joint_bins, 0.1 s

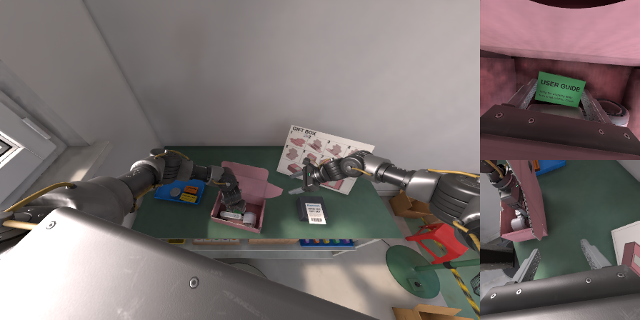R joints 73 27 -106 73 -36 19 47, 566 -103 963, -3 62 -79, 100 4 0, 78. L joints 53 20 -101 82 -54 -37 138, 438 143 805, 13 -2 -99, -10 -99 0, 84. Torso joints 935. Base. Camera 123 22 1625, 60 18 -78, 29 -96 0

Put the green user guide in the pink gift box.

128 129 128 128 128 128 128 181 127 127 128 126 128 129 128 218 128 128 128 128
